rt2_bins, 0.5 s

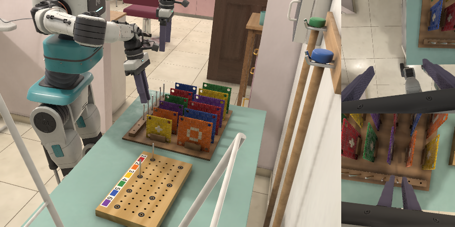R 387 -170 120, 25 -4 -97, -17 -99 0, 19. L 391 203 222, 0 0 -100, 0 -100 0, 128. Base. Camera 669 -1453 775, -12 87 -48, 98 17 6

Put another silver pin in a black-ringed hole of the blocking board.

0 128 127 94 128 128 128 217 128 128 128 128 128 128 0 128 128 128
